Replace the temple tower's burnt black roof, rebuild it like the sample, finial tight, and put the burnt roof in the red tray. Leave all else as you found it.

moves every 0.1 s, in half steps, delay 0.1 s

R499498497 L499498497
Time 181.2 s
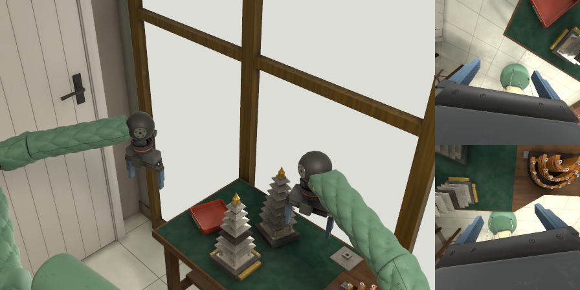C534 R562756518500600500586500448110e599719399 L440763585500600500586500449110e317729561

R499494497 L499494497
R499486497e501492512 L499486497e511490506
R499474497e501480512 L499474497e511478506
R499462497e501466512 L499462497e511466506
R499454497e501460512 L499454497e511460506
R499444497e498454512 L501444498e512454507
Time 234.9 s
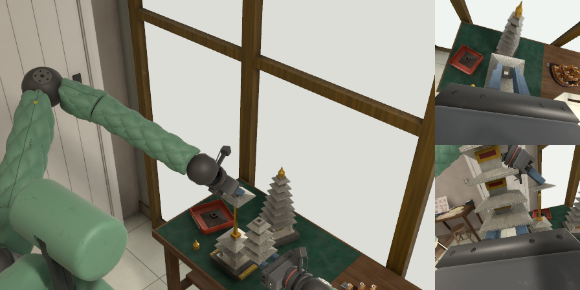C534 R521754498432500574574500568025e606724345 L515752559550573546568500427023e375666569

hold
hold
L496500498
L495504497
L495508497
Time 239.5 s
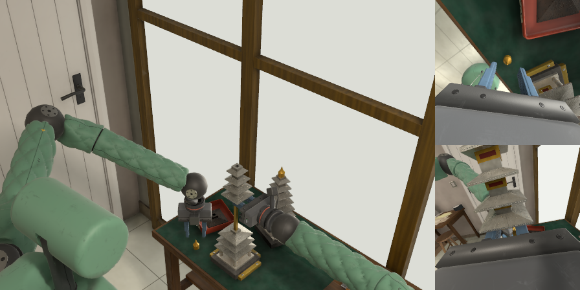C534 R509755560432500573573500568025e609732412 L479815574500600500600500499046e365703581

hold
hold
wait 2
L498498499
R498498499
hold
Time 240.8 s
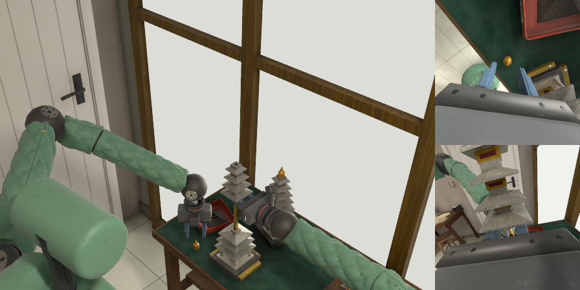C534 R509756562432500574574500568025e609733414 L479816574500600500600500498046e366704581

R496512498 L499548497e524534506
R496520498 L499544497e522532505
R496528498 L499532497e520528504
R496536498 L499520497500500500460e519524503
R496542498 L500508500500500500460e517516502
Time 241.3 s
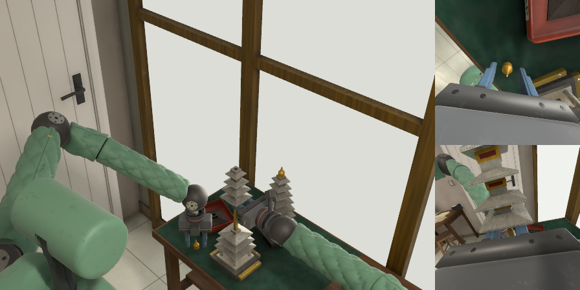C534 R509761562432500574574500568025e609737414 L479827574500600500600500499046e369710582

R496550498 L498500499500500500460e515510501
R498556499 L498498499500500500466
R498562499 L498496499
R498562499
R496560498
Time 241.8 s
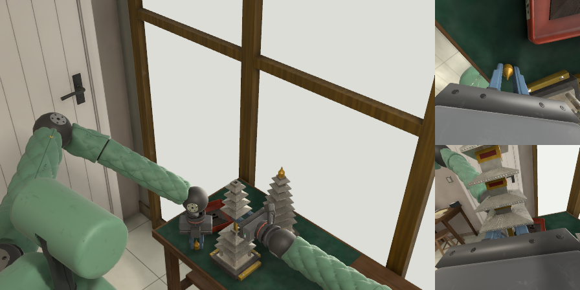C534 R509775562432500574574500568025e607746415 L480829574499600500600501499021e370711582

R496554498
R498546499
R496530498
R496518498e495502518
Re496494520
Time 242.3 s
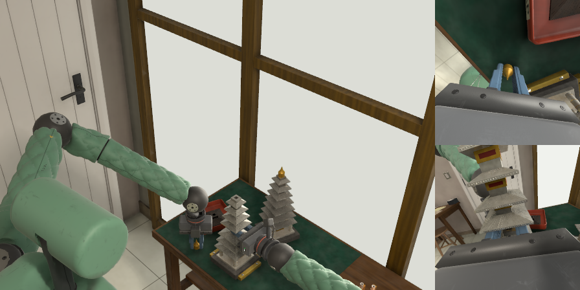C534 R509788562432500574574500568025e606754415 L480829574499600500600501499021e370711582

R498500499
hold
hold
hold
hold
R498496499501500498510 L498484499
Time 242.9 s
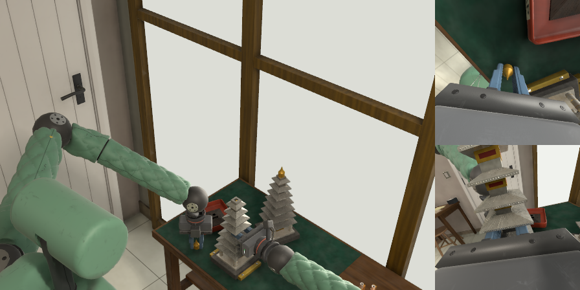C534 R509790562432500574574500568025e606753416 L480829574499600500600501499021e369711582

R498496499501500498519 L498466499
R496496498500500500500 L499442497
R496496498500500500519 L500424496500498500500e496468495
L508412493500492500500e498460495
R498496499500500500510 L517406489500486500500e510460494
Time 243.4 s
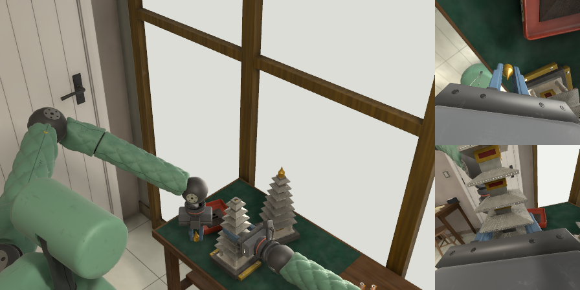C534 R509790562432500574574500568054e606753416 L480816574500600500600500500021e367706581

R498498499 L528400485500478500500e520456492
L537390481500470500500e527456492
L541386479500466500500e532454490
L541384479498466499500e534448487
R496502498 L541382479498466499500
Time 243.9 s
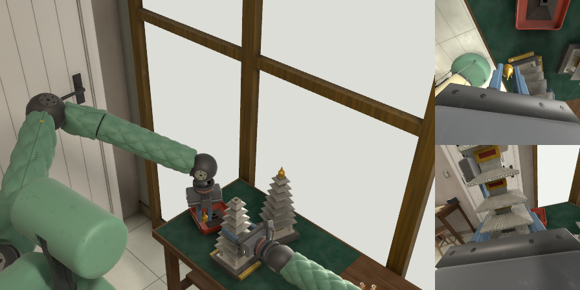C534 R509790562432500573573500568064e606753416 L489790570500600500597500523021e369692579

R496506498 L542382477500466500500
R498510499 L542384477500466500500e541450483
R498510499500500500524 L541390479500466500500e544448481
L544406478500460500500e549454481
R497500496 L547432475500454500500e557466483
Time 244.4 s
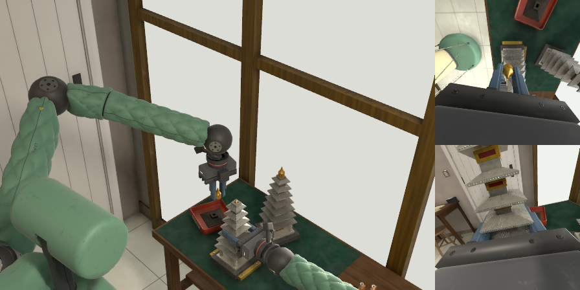C534 R509793562432500573573500568064e606755416 L500761565500600500586500552021e376676573

R505498491 L553458474500444500500e568474484
R515498481 L553480474500442500500e569480485
R531498462 L544494478500452500500
R544498447 L526496485501468498500
R553490438 L508496493501482498500
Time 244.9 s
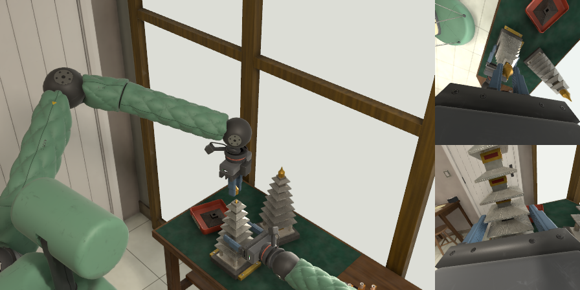C534 R514793557432500574574500568088e607753412 L513754558499600500555501584021e389666568

R553478438 L499496497
R548454444
R541428454
R535406460
R527404467
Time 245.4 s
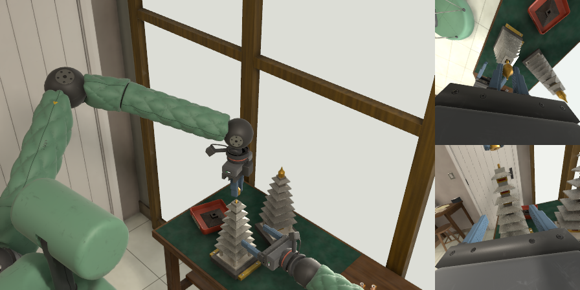C534 R528780542432500574574500568088e612737391 L513754558500600500550500586021e391666568

R519420476
R511446483
R504474493
hold
hold
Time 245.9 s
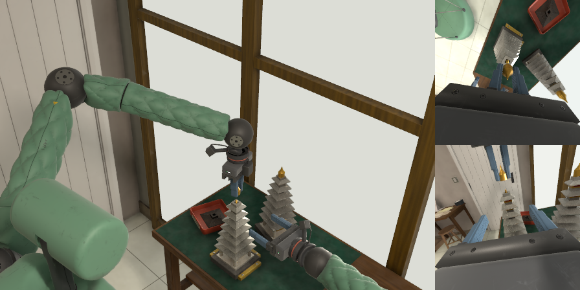C534 R531768538432500574574500568088e612730385 L513754558500600500550500586021e391666568

hold
hold
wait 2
R496496500 L494496499
hold
hold
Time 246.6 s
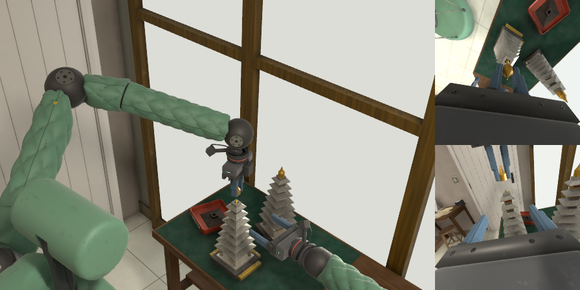C534 R531768538432500574574500568088e612730385 L513754558500600500550500586021e391666568

L496496498
hold
L498500499
L498508499
L498516499
L498522499
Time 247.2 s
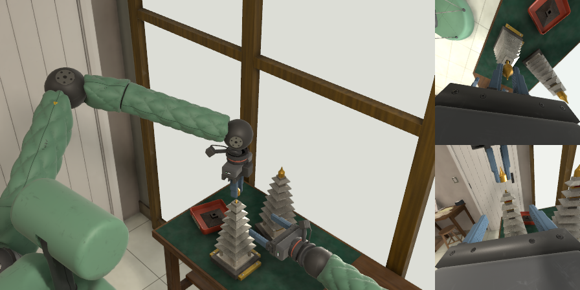C534 R531768538432500573573500568088e612730385 L513756558500600500550500586021e391667568

L498520499
L496516498
L496512498
R496496498 L496512498
L498512499e517512502
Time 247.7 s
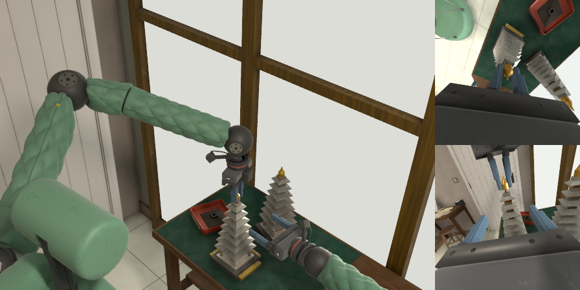C534 R531768538432500573573500568088e612730385 L513760558500600500550500586021e392669569

L498508499
L498506499501526498500
L498500499501572498500e507538517
L498500499500606500500
L498500499500620500500e505550521
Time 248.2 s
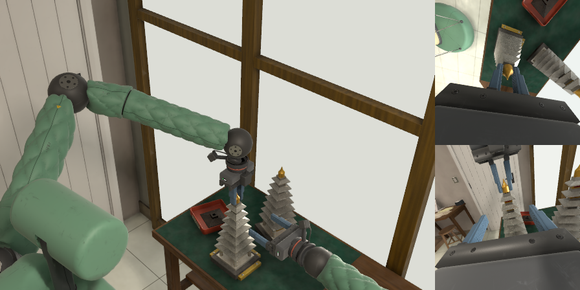C534 R531768538432500573573500568088e612730385 L513762558500600500575500567021e392671570

L498500499498622499500
L500500500498622499500e507548517
L500500500500622500500
L498502499500624500500e509544514
L499502497498622499500
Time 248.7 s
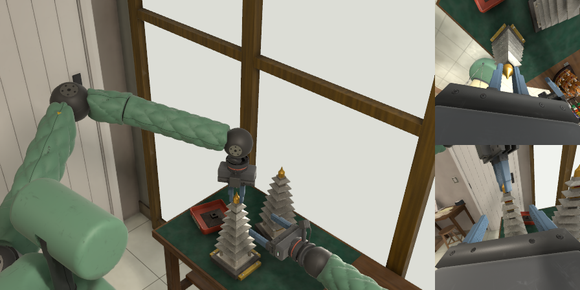C534 R531768538432500573573500568088e612730385 L513762558499600500594501467021e390681574

L500502500498620499500e510542512
L500500500499616497500
L501502498499618497500e506536510
L499502497501618498500
L501502498500618500500e511536508
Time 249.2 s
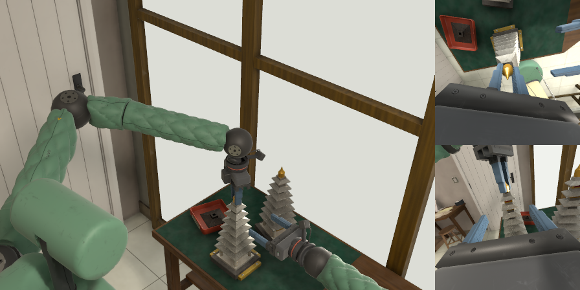C534 R531768538432500573573500568088e612730385 L513762558500600500520500402021e389689577

L500502500500616500500
L500502500498618499500e510536507
L499502497498618499500
L499502497499616497500e508532506
L501500498501618498500
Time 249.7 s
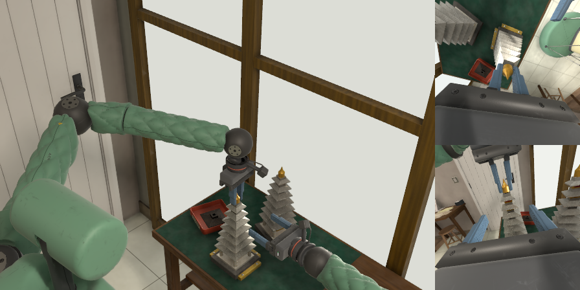C534 R531768538432500573573500568088e612730385 L513762558499600500421500439021e389696579

L499502497500618500500e511530506
L499502497498616499500
L499502497498618499500e509528505
L499502497498618499500
L499502497501614498500e510524503
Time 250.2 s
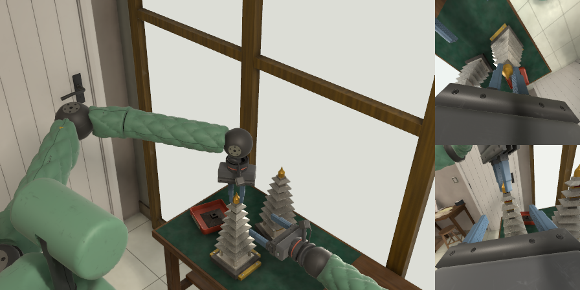C534 R531768538432500573573500568088e612730385 L513762558499600500404499527021e389700580

L499502497501616498500
L499502497498616499500e507528504
L498502499498594499500
L498502499498548499500
hold
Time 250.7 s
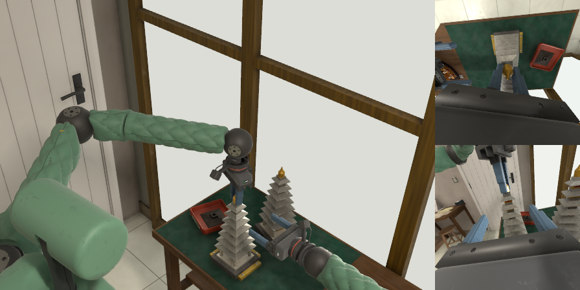C534 R531768538432500573573500568088e612730385 L513762558500600500461500592021e389704580

L499500497500502500500
hold
L499502497500502500512
hold
hold
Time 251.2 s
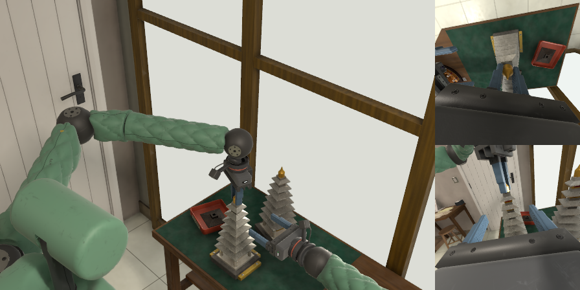C534 R531768538432500573573500568088e612730385 L513762558499600500464500593032e389705580

hold
L496494500499474497500
L496492500501432498500e505494498
L496492500500400500500e508488498
L496494498500388500500e511488497
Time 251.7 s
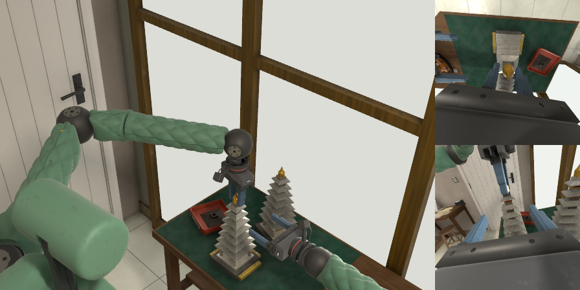C534 R531768538432500573573500568088e612730385 L514762558500600500431500572033e389703580

L496496498500384500500
L496498498500382500500e511490497
L497498501500384500500
L497496501500384500500e511486497
L496498498500384500500
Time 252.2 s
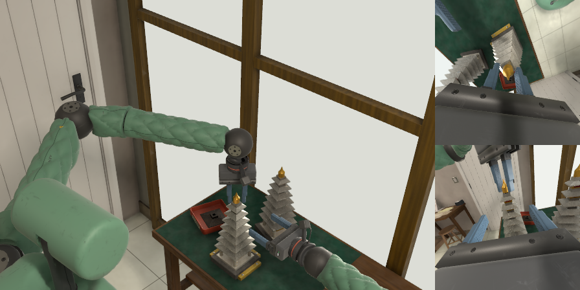C534 R531768538432500573573500568088e612730385 L513762558500600500401500489033e389699579

L496496498500384500500e512484495
L496498498500384500500
L498496499500384500500e514484494
L498498499500386500500
L498496499500384500500e512484495
